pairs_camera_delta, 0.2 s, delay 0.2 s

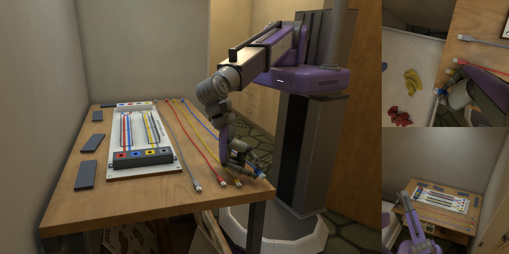R 163 108 639, 84 53 -13, -51 84 17, 0, tips 15 37 122, 16 62 122, 7 33 72, -8 29 65, -17 31 58. Base. Camera 349, 0 -94 -35

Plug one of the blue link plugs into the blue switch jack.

position x=+1 y=+0 z=-3 rotation rx=+3.7 ry=+5.0 rz=-13.5 grip=+1 thumb thumb_x=+1 thumb_y=+7 thumb_z=-2 index index_x=+0 index_y=-6 index_z=-1 middle middle_x=+0 middle_y=+0 middle_z=+1 ring ring_x=+0 ring_y=+0 ring_z=-2 little little_x=+1 little_y=+0 little_z=+2 | base forward=+0 left=+0 turn_left=+0.0
